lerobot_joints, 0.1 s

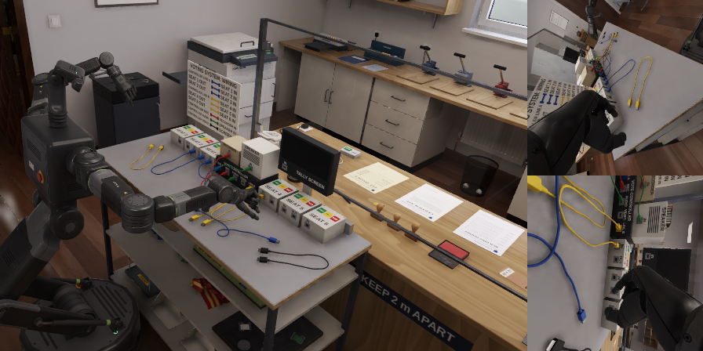R joints 94 93 -93 95 -93 31 123, 501 -586 961, 49 -52 -70, 72 69 0, 17, tips 15 24 124, 15 69 125, 6 43 74, -10 40 66, -21 39 60. L joints 117 69 -96 77 129 -83 -86, 502 399 1074, 35 0 -94, 0 100 0, 20, tips 15 -22 124, 15 -71 126, 7 -43 74, -10 -40 66, -21 -39 59. Torso joints 249. Base. Camera -505 -1617 1941, 61 62 -49, 74 -67 9
{"right_j1.pos": 94.2, "right_j2.pos": 93.2, "right_j3.pos": -92.8, "right_j4.pos": 94.7, "right_j5.pos": -92.7, "right_j6.pos": 30.8, "right_j7.pos": 123.2, "right_grip.pos": 18, "right_thumb_x.pos": 14.7, "right_thumb_y.pos": 24.0, "right_thumb_z.pos": 124.2, "right_index_x.pos": 15.4, "right_index_y.pos": 68.8, "right_index_z.pos": 125.4, "right_middle_x.pos": 6.3, "right_middle_y.pos": 43.2, "right_middle_z.pos": 73.7, "right_ring_x.pos": -9.8, "right_ring_y.pos": 40.5, "right_ring_z.pos": 65.7, "right_little_x.pos": -21.3, "right_little_y.pos": 39.0, "right_little_z.pos": 59.6, "left_j1.pos": 117.2, "left_j2.pos": 69.3, "left_j3.pos": -96.3, "left_j4.pos": 76.7, "left_j5.pos": 128.8, "left_j6.pos": -82.6, "left_j7.pos": -86.4, "left_grip.pos": 21, "left_thumb_x.pos": 15.5, "left_thumb_y.pos": -22.5, "left_thumb_z.pos": 124.0, "left_index_x.pos": 15.4, "left_index_y.pos": -71.3, "left_index_z.pos": 125.5, "left_middle_x.pos": 6.6, "left_middle_y.pos": -43.3, "left_middle_z.pos": 73.6, "left_ring_x.pos": -9.6, "left_ring_y.pos": -39.9, "left_ring_z.pos": 65.9, "left_little_x.pos": -21.4, "left_little_y.pos": -39.0, "left_little_z.pos": 59.2, "t1.pos": 248.9, "forward.pos": 0.0, "left.pos": 0.0, "turn_left.pos": 0.0}

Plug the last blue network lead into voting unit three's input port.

{"right_j1.pos": 92.5, "right_j2.pos": 90.3, "right_j3.pos": -93.0, "right_j4.pos": 91.9, "right_j5.pos": -109.7, "right_j6.pos": 30.3, "right_j7.pos": 143.8, "right_grip.pos": 17, "right_thumb_x.pos": 14.6, "right_thumb_y.pos": 24.0, "right_thumb_z.pos": 124.2, "right_index_x.pos": 15.3, "right_index_y.pos": 68.8, "right_index_z.pos": 125.4, "right_middle_x.pos": 6.2, "right_middle_y.pos": 43.1, "right_middle_z.pos": 73.2, "right_ring_x.pos": -9.9, "right_ring_y.pos": 40.6, "right_ring_z.pos": 65.4, "right_little_x.pos": -20.7, "right_little_y.pos": 39.4, "right_little_z.pos": 59.8, "left_j1.pos": 117.2, "left_j2.pos": 69.3, "left_j3.pos": -96.3, "left_j4.pos": 76.7, "left_j5.pos": 128.8, "left_j6.pos": -82.6, "left_j7.pos": -86.4, "left_grip.pos": 21, "left_thumb_x.pos": 15.4, "left_thumb_y.pos": -22.5, "left_thumb_z.pos": 124.0, "left_index_x.pos": 15.3, "left_index_y.pos": -71.1, "left_index_z.pos": 125.5, "left_middle_x.pos": 6.6, "left_middle_y.pos": -43.4, "left_middle_z.pos": 73.8, "left_ring_x.pos": -9.7, "left_ring_y.pos": -39.9, "left_ring_z.pos": 65.5, "left_little_x.pos": -21.2, "left_little_y.pos": -39.0, "left_little_z.pos": 58.7, "t1.pos": 248.9, "forward.pos": 0.0, "left.pos": -0.1, "turn_left.pos": 0.0}
